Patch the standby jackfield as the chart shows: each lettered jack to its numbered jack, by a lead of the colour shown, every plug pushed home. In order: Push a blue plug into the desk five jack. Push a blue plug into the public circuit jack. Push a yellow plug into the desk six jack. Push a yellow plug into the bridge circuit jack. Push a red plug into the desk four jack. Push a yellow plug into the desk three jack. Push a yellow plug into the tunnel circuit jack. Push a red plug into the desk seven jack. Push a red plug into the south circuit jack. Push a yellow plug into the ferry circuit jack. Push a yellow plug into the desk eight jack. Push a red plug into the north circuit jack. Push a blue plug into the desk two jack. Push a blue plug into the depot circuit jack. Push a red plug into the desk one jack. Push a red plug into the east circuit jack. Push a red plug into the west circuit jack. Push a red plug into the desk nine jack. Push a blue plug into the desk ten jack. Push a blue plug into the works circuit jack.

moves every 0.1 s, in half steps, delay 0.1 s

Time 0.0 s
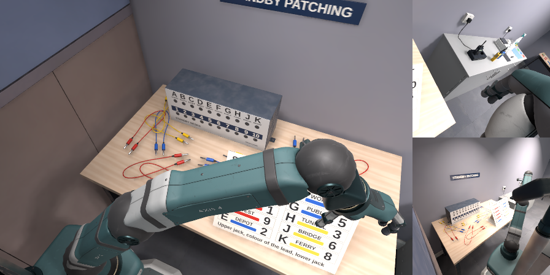C549 R557630302500600499600500494096t515488623i521606624m504606625e452624305

hold
Rm500498500
Ri498500500m500481499
Ri496500500m500456485
Ri495500500m501444462
Ri496500500m502456456
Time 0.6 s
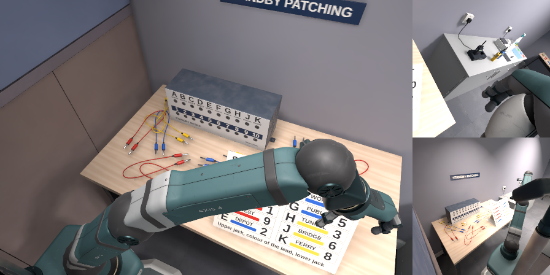C549 R557630302500600499600500494087t515488623i519605624m504575619e452624305

Rm502480467
hold
Rm501498493
Rt500501501i500498501m500500495
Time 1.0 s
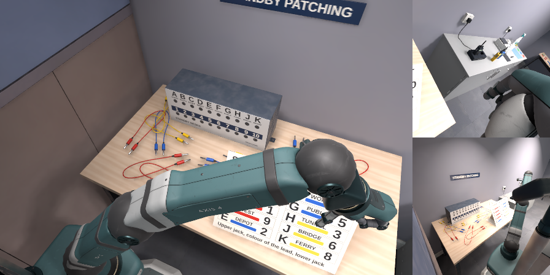C549 R557630302500600499600500494072t515488623i516605624m506544579e452624305

R494512506t500511502i500484500
R484534516t500512502
R470560527501498499500t500514501
R458586540501496499500i500490487
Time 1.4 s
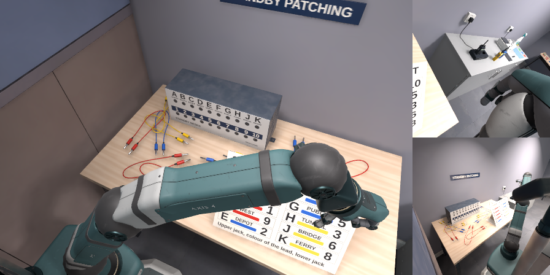C549 R555635304500600500600500494055t515497625i516590624m506544574e447620306

R450604547504496499500i500488484
R449610548504496499500t500501497i501490485
R450610549503496500500t500505493i501492493
R450610549503494500500t500510485i500497498
